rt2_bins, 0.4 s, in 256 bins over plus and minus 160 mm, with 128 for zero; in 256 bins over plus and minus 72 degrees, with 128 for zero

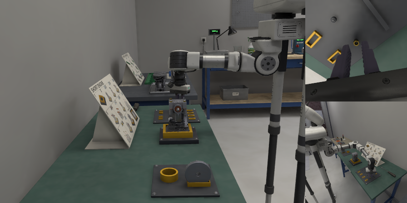R 584 -394 868, 1 -1 -100, 86 -50 1, 20. Base. Camera 666 1247 1290, 5 -97 -23, -100 -4 -4

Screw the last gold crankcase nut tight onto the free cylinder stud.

0 128 128 116 128 128 128 215 128 128 128
